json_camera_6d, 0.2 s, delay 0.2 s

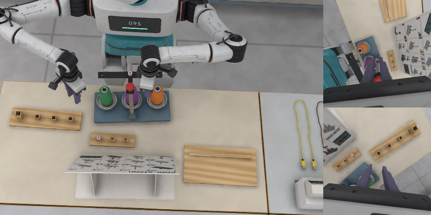R -366 -44 1644, -10 47 88, -69 -67 28, 36. L -50 -62 1539, -4 43 90, -16 89 -43, 17. Base. Camera 1677, 4 -42 -91
{"right": {"position": [-0.366, -0.044, 1.644], "rotation": [-0.716, 0.579, -0.391, -0.691, -0.667, 0.279], "gripper": 0.036}, "left": {"position": [-0.050, -0.062, 1.539], "rotation": [0.985, 0.167, -0.030, -0.164, 0.889, -0.428], "gripper": 0.017}, "base": [0.000, 0.000, 0.000]}

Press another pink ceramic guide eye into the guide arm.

{"right": {"position": [-0.366, -0.044, 1.644], "rotation": [-0.716, 0.578, -0.392, -0.691, -0.667, 0.279], "gripper": 0.036}, "left": {"position": [-0.018, -0.144, 1.538], "rotation": [0.940, 0.323, -0.109, -0.339, 0.851, -0.402], "gripper": 0.011}, "base": [0.000, 0.000, 0.000]}
